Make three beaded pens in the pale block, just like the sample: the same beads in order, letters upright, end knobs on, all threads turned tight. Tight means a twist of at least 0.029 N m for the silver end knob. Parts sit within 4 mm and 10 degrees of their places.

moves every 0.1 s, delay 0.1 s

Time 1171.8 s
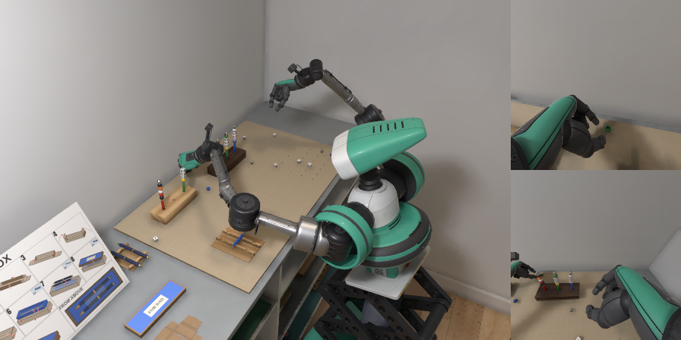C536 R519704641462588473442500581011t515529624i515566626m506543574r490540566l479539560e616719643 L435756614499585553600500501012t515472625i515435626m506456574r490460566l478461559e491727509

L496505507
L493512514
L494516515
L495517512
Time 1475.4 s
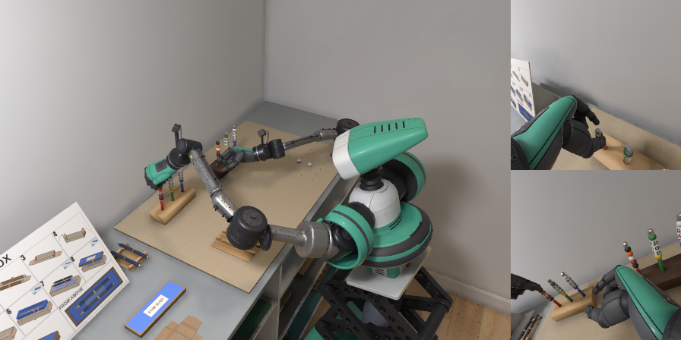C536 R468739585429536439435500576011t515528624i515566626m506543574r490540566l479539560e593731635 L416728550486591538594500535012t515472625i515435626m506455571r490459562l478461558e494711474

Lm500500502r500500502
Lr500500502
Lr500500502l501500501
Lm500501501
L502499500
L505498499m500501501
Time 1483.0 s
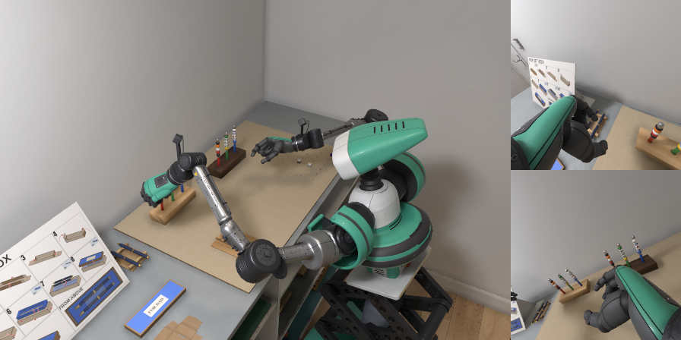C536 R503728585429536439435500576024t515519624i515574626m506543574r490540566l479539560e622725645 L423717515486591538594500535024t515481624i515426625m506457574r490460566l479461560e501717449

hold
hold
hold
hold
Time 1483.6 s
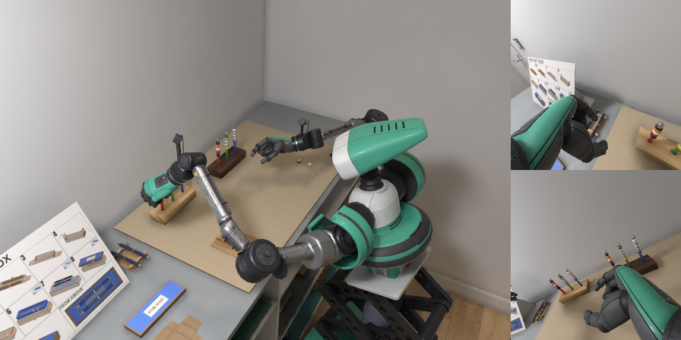C536 R503728585429536439435500576024t515519624i515574626m506543574r490540566l479539560e622725645 L423717515486591538594500535024t515481624i515426625m506457574r490460566l479461560e501717449

done
